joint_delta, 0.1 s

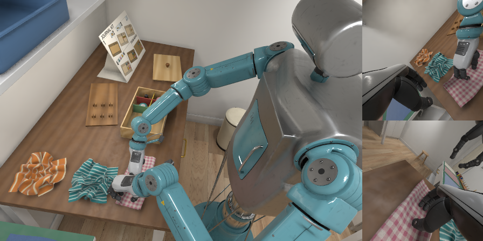R joints 63 7 -97 48 110 -40 -64, 480 11 15, 0 -1 -100, 6 100 -1, 33, tips 15 23 124, 21 71 125, 4 71 125. L joints 34 34 -43 112 24 -78 38, 481 165 153, 0 0 -100, -98 19 0, 28, tips 15 -25 125, 21 -68 125, 4 -68 125. Torso joints 401. Base. Camera 377 501 853, -4 -72 -70, -99 -8 14

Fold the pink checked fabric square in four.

R498497499493499499499486t501511498i500493499m500497500 L501500500500500500500501t500500500i500500500m500500500 B500500500
